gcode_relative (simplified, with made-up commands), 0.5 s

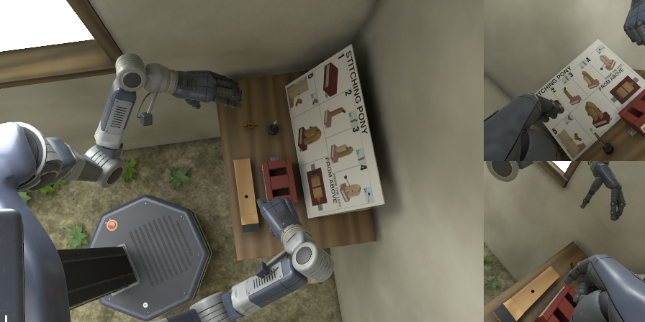R 487 -89 1025, -6 7 -100, -2 100 8, 48, tips 15 4 124, 15 89 125, 6 44 74, -10 40 66, -21 39 59. L 490 226 1073, 35 -21 -91, -79 45 -41, 96, tips 15 12 123, 21 -106 124, 4 -106 125, -13 -107 122, -28 -104 102. Base. Camera 405 -114 2169, 7 16 -98, 90 -43 0

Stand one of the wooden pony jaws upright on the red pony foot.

T1 G91 G1 X-12.5 Y1.5 Z-31.8 A-0.6 B-1.7 C19.8 S47.6
